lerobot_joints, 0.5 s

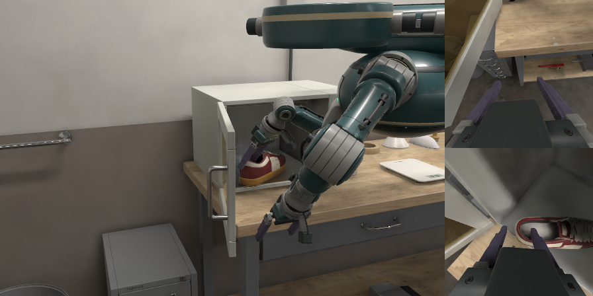R joints 27 3 -35 100 -7 -96 45, 437 -101 987, 56 -13 -82, -23 -97 0, 52. L joints 27 71 -86 125 4 -28 48, 253 152 896, 45 -45 -78, -71 -71 0, 80. Torso joints 670. Camera -61 1086 1400, 43 -86 -27, -90 -44 -1
{"right_j1.pos": 27.3, "right_j2.pos": 3.4, "right_j3.pos": -34.9, "right_j4.pos": 99.6, "right_j5.pos": -7.5, "right_j6.pos": -96.3, "right_j7.pos": 45.2, "right_grip.pos": 64, "left_j1.pos": 27.3, "left_j2.pos": 70.9, "left_j3.pos": -85.6, "left_j4.pos": 124.9, "left_j5.pos": 4.5, "left_j6.pos": -27.6, "left_j7.pos": 47.7, "left_grip.pos": 100, "t1.pos": 669.9}

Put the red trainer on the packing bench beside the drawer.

{"right_j1.pos": 25.6, "right_j2.pos": 8.2, "right_j3.pos": -34.1, "right_j4.pos": 101.3, "right_j5.pos": -1.7, "right_j6.pos": -89.6, "right_j7.pos": 38.4, "right_grip.pos": 64, "left_j1.pos": 27.3, "left_j2.pos": 70.9, "left_j3.pos": -85.6, "left_j4.pos": 124.9, "left_j5.pos": 4.5, "left_j6.pos": -27.7, "left_j7.pos": 47.8, "left_grip.pos": 100, "t1.pos": 670.0}
